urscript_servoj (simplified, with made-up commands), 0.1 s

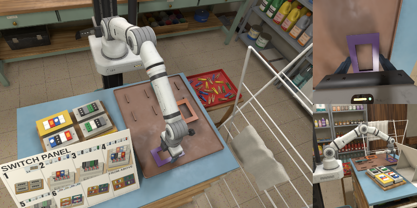R joints -7 58 64 0 58 -90, 748 80 869, 0 0 -100, 99 12 0, 85. Torso joints 505. Base. Camera 1052 -190 1779, -51 28 -81, 35 93 10
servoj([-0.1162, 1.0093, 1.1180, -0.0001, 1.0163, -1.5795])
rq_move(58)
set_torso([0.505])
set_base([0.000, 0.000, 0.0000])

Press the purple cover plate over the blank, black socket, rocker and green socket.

servoj([-0.1150, 0.9698, 1.1323, -0.0002, 1.0412, -1.5763])
rq_move(79)
set_base([0.000, 0.000, -0.0001])
